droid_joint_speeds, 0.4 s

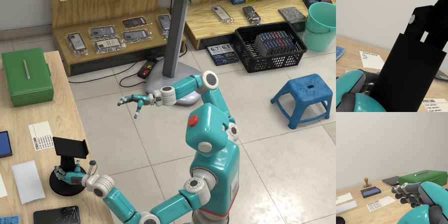R joints 137 38 -96 107 -123 32 -51, 422 34 1027, 22 91 -35, 96 -13 26, 63, tips 10 -8 81, 14 70 82, 3 70 83, -8 70 80, -19 69 68. L joints 77 63 -28 84 63 -48 88, 507 314 964, 75 -62 -24, -64 -77 0, 63, tips 10 9 81, 14 -69 82, 3 -69 83, -8 -70 80, -18 -68 68. Torso joints 153. Camera -65 1132 2433, 19 -63 -76, -90 -42 12

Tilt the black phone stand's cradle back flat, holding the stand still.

[0.33, 0.71, -0.32, 0.17, 0.55, 0.07, -1.07, 0.00, 0.000, 0.000, 0.000, 0.000, 0.000, 0.000, 0.000, 0.000, 0.000, 0.000, 0.000, 0.000, 0.000, 0.000, 0.000, -0.31, 0.43, 0.18, 0.23, 0.37, 0.10, -0.03, 0.00, 0.000, 0.000, 0.000, 0.000, 0.000, 0.000, 0.000, 0.000, 0.000, 0.000, 0.000, 0.000, 0.000, 0.003, 0.001, -0.002]
